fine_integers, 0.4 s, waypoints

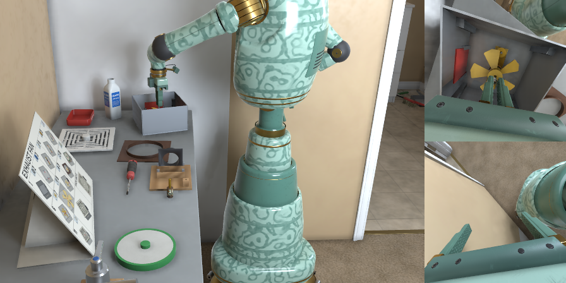R 12 -276 799, -29 -20 -94, -1 98 -21, 110. L 474 87 881, 0 -1 -100, -75 66 -1, 10. Base. Camera -557 1741 1579, 39 -82 -41, -90 -43 2
1216,-27629,79902,-332,-28312,3017,11000,47386,8713,88050,-12867,28639,-111,953,0,0,0

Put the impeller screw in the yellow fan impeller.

1193,-27617,79906,-332,-28314,3017,11000,47310,8681,86982,-12862,28627,-107,623,0,-21,4
